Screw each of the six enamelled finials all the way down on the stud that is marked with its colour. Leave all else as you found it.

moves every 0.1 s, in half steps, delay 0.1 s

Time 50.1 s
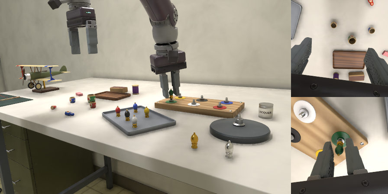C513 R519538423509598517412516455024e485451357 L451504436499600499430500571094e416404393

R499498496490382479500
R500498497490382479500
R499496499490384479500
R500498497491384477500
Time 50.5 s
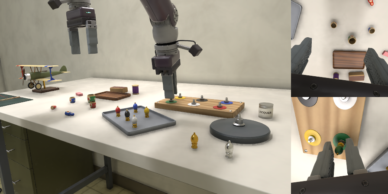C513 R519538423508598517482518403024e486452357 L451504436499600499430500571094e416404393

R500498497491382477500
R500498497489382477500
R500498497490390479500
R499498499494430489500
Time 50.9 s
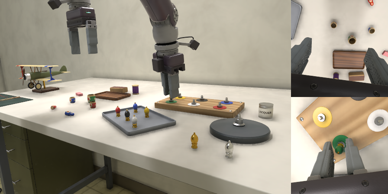C513 R519538423509598517557509418024e486452357 L451504436499600499430500571094e416404393

R500496497499474496500
R500498497
hold
R497498497500502500476
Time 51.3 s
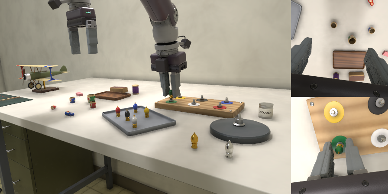C513 R519538423509598517580504440024e486451357 L451504436499600499430500571094e416404393

R497498497501506501500
R499498496503516503500
R499498496504556510500
R499498496507596518500
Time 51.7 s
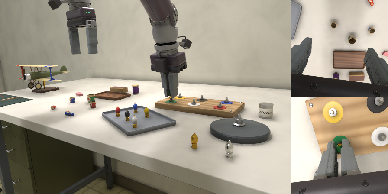C513 R519538423509598517576505435012e485451357 L451504436499600499430500571094e416404393

R499498496511614523500
R499498496511616523500
R497498497511618523500
R497498497513618521500
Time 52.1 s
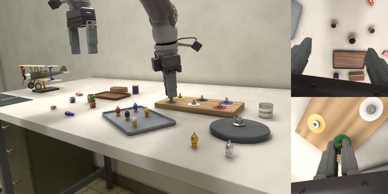C513 R519538423509598516507516401013e485452357 L451504436499600499430500571094e416404393

R497498497514618523500
R499498499514618523500
R499498499513618521500
R499498499513618521500
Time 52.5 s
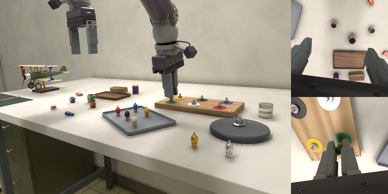C513 R519538423508598516426517434013e486452357 L451504436499600499430500571094e416404393

R499498499513618521500
R499498499511618520500
R499500499510618521500
R499500499511618523500
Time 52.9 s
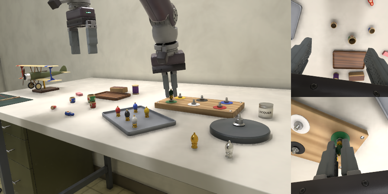C513 R519538423510598517404505528012e485452357 L451504436499600499430500571094e416404393

R499498499513618524500
R500498497513618524500
R500498497511618523500
R500498497513618521500
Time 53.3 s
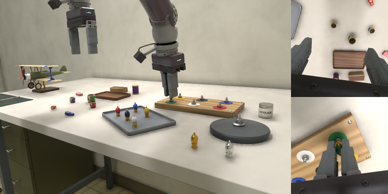C513 R518538423509598516451490587012e485452357 L451504436499600499430500571094e416404393

R500498497513618521500
R499498499514618523500
R499498499514618523500
R499498499513618521500
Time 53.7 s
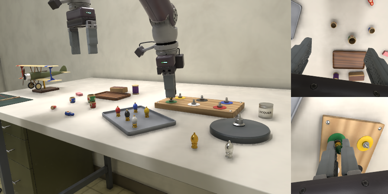C513 R519538423509598516538482591013e485452357 L451504436499600499430500571094e416404393

R499500499514618520500
R499500499514618520500
R500500497513618521500
R500500497510608521500
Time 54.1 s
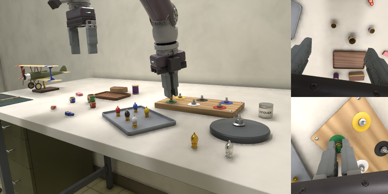C513 R519538423509598517598489515012e485452357 L451504436499600499430500571094e416404393

R500500497506564511500
R500500497501508501512
R499498499494448492500
R499498499491404483500
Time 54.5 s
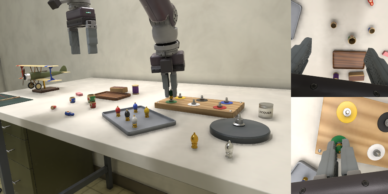C513 R519538423509598517599494484024e485452357 L451504436499600499430500571094e416404393

R499498499490386479500
R500498497490384479500
R499498496490382479500
R500496497490382479500
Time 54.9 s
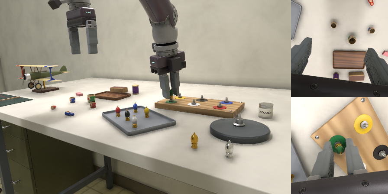C513 R518539423509598517576483563024e485452357 L451504436499600499430500571094e416404393

R500496497490382479500
R500498497490382479500
R500498497490382479500
R500498497490382479500
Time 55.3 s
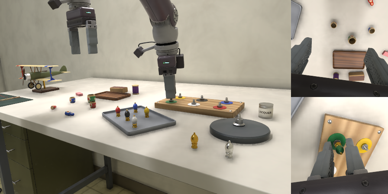C513 R519538423508598517507482598024e485452357 L451504436499600499430500571094e416404393

R499498496489382477500
R499498496489384477500
R499498499490384479500
R499498499490382479500
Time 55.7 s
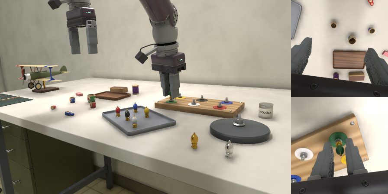C513 R518538423509598517420497560024e485452357 L451504436499600499430500571094e416404393

R500498497490382479500
R500498497490382479500
R500498497489382477500
R499498496489384477500
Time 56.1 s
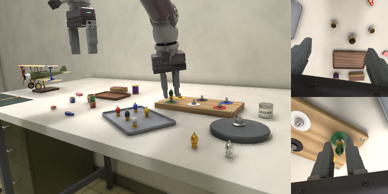C513 R519538423508598517404512476024e485452357 L451504436499600499430500571094e416404393

R497498497490384479500
R500498497490382479500
R500498497490382479500
R500498497490382479500
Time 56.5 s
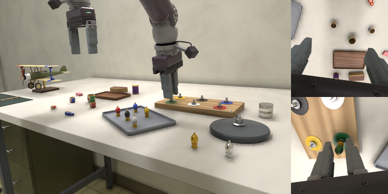C513 R519538423508598517460519410024e485453357 L451504436499600499430500571094e416404393

R500498497491382477500
R500498497491382477500
R499496499490382479500
R499496499490390479500
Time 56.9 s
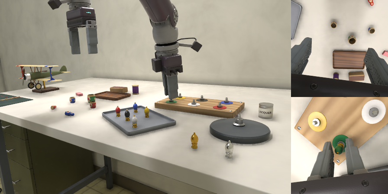C513 R519539423509598517537513408024e485452357 L451504436499600499430500571094e416404393

R500498497494432486500
R500498497499476496500
hold
hold
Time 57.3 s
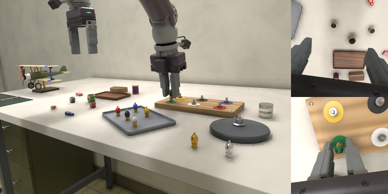C513 R519538423509598517579504439024e485452357 L451504436499600499430500571094e416404393

R499498496501506501476
R497498497503518503500
R500498497504556510500
R500498497509596517500
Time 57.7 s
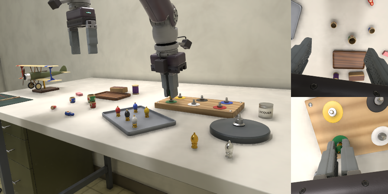C513 R518538423509598517572506431012e485452357 L451504436499600499430500571094e416404393

R500498497511614523500
R500498497511618523500
R500498497511618523500
R499498499513618521500
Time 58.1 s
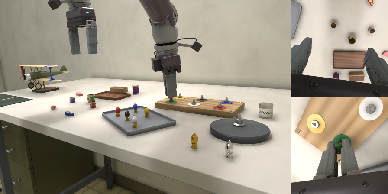C513 R519538423509598516495516401013e485453357 L451504436499600499430500571094e416404393

R499498499516618521500
R499498499514618520500
R500498497513618521500
R499498499513618521500
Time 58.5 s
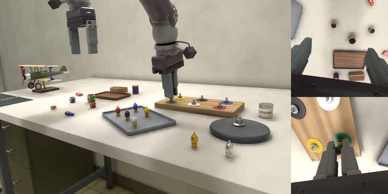C513 R519538423509598516419516444013e485453357 L451504436499600499430500571094e416404393

R499498499513618521500
R500498497511618523500
R500498497511616523500
R500500497511618523500
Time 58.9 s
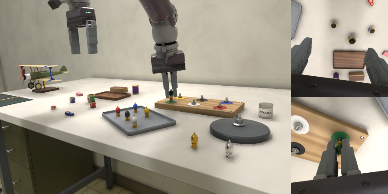C513 R519538423509598517404504529012e485452357 L451504436499600499430500571094e416404393

R500498497511618523500
R500498497511618523500
R499498499511618523500e503496503 Le501504501
R500498497511618523500
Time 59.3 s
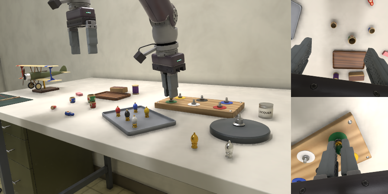C513 R518538423509598516452490587012e485453357 L451504436499600499430500571094e416404393

R500498497513618521500
R500498497513618521500
R500498497514618523500
R499498499516618521500
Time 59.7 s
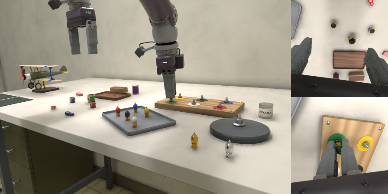C513 R518538423508598515538483591013e485452357 L451504436499600499430500571094e416404393

R500500497514618520500
R500500497511618520500
R500500497510618521500
R500500497510610518500
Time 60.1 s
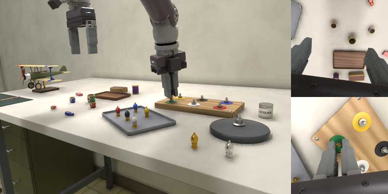C513 R519538423508598517596488525012e486452357 L451504436499600499430500571094e416404393

R499500496506564511500
R499500496501508501512
R499500496496450493500
R499498499491404483500
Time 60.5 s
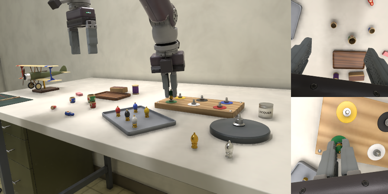C513 R518539423509598517598494483024e485451357 L451504436499600499430500571094e416404393

R500496500490384479500
R499496499490382479500
R499498496490382479500
R500498497490382479500
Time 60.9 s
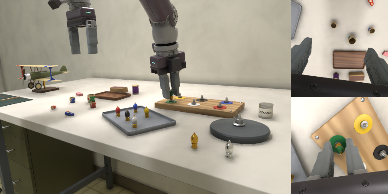C513 R518539423509598517576482562024e485451357 L451504436499600499430500571094e416404393

R500496497490382479500
R500496497490382479500
R500498497489382477500
R499500496489384477500
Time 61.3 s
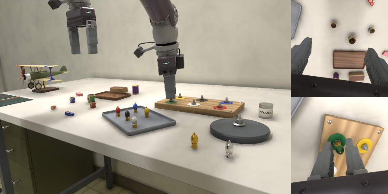C513 R519538423508598517508482598024e486451357 L451504436499600499430500571094e416404393

R497498497490384479500
R499496499490382479500
R500498497489382477500
R500498497489382477500
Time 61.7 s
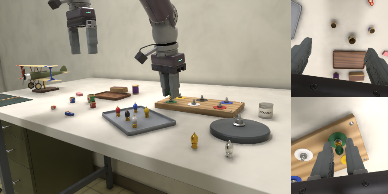C513 R518538423509598517427494569024e485451357 L451504436499600499430500571094e416404393

R499498496490382479500
R499498496490382479500
R500498497489382477500
R500498497489382477500
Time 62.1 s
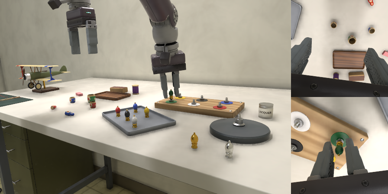C513 R518539423508598517401511487024e485451357 L451504436499600499430500571094e416404393

R500498497490382479500
R500498497490382479500
R499498499490382479500
R499498499491384477500
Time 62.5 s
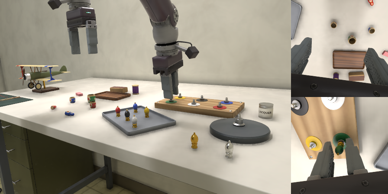C513 R519539423508598517450519415024e486452357 L451504436499600499430500571094e416404393

R500498497491382477500
R500498497489382477500
R500498497489382477500
R499496499491390480500
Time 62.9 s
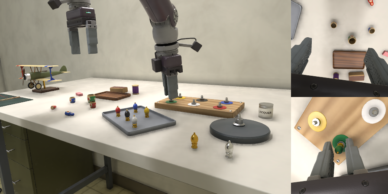C513 R518539423509598517536512408024e485452357 L451504436499600499430500571094e416404393

R499496499496432487500
R500498497499476496500
R500498497500496500500
hold
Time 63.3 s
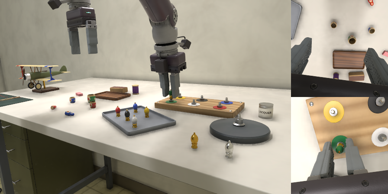C513 R518538423509598517579504439024e485452357 L451504436499600499430500571094e416404393

hold
R499498496501506501476
R499498496503518503500
R500498497504556510500
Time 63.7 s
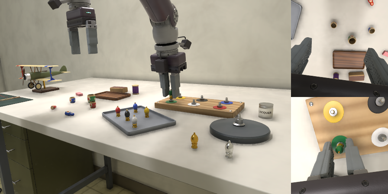C513 R518538423508598517578504438024e486452357 L451504436499600499430500571094e416404393

R500498497509594517500
R500500497510614521500
R497498497510618521500
R497498497510618521500
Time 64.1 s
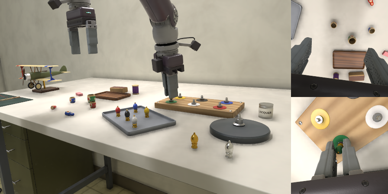C513 R519538423509598517528514405013e485452357 L451504436499600499430500571094e416404393

R497498497513618521500
R497498497514618523500
R497500497514618523500
R497500497513618521500
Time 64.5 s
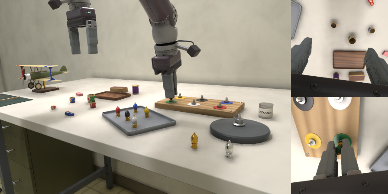C513 R519538423509598516442518420013e485452357 L451504436499600499430500571094e416404393

R499500499513618521500
R499500499511618523500
R499500499511616523500
R499500499511616523500
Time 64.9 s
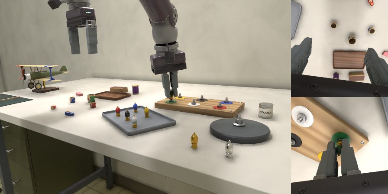C513 R519538423509598517401510497012e485452357 L451504436499600499430500571094e416404393

R499500499511618523500
R499500499511618523500
R500498497511618523500
R500498497511618523500
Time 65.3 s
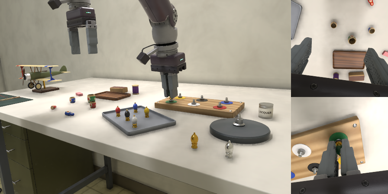C513 R518539423509598516442492581012e485453357 L451504436499600499430500571094e416404393

R500498497513618521500
R500498497513618521500
R500498497514618523500
R500498497514618523500
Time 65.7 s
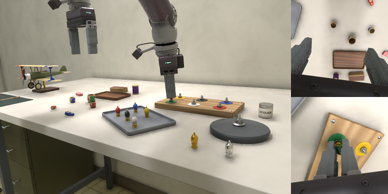C513 R518539423509598515528483594013e485453357 L451504436499600499430500571094e416404393

R500500497513618521500
R500500497513618521500
R500500497511618520500
R499500496511618520500
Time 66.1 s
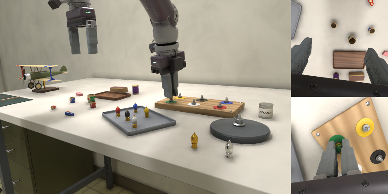C513 R518539423508598517592486536012e486453357 L451504436499600499430500571094e416404393

R499500496510610518500
R499500496506564511500
R499500496500508503512
R499500496496448493500
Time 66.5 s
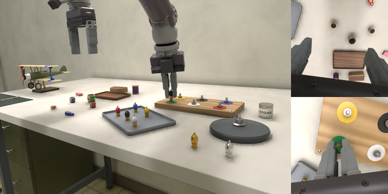C513 R519539423509598517597495476012e485452357 L451504436499600499430500571094e416404393

R500498497493404484500
R499496499490386479500
R499496499490384479500
R500498497490382479500
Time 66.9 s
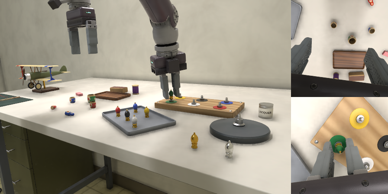C513 R518539423509598517589485544024e485452357 L451504436499600499430500571094e416404393

R500498497490382479500
R500498497490382479500
R500496497490382479500
R500498497489382477500
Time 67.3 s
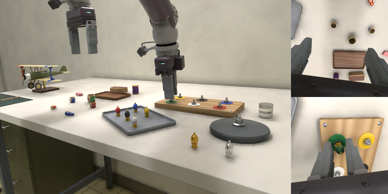C513 R518539423508598517531481593024e485453357 L451504436499600499430500571094e416404393

R497498497489382477500
R497498497490382479500
R500498497490382479500
R500498497490382479500
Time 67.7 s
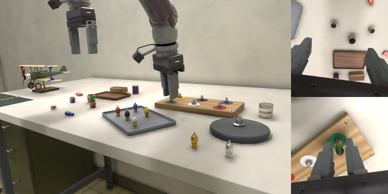C513 R518539423509598517444491583024e485453357 L451504436499600499430500571094e416404393

R500498497490382479500
R500498497489382477500
R500498497489384477500
R499496499490382479500
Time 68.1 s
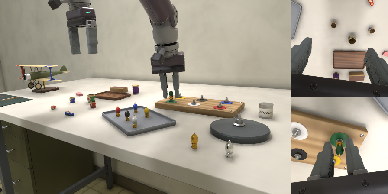C513 R519539423509598517400509498024e485453357 L451504436499600499430500571094e416404393

R499498496490382479500
R499498496490382479500
R500498497490382479500
R501496499491382477500
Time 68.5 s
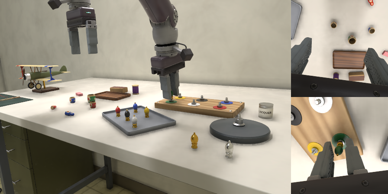C513 R518539423508598517432518429024e485453357 L451504436499600499430500571094e416404393

R500498497491384477500
R497498497489384477500e501496504 Le501504501
R499498499489382477500
R500498497490382479500
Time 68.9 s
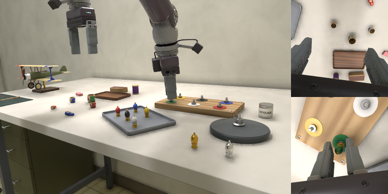C513 R518539423509598517514515402024e485452357 L451504436499600499430500571094e416404393

R500498497491390480500
R500498497496430487500
R499498496499474496500
hold
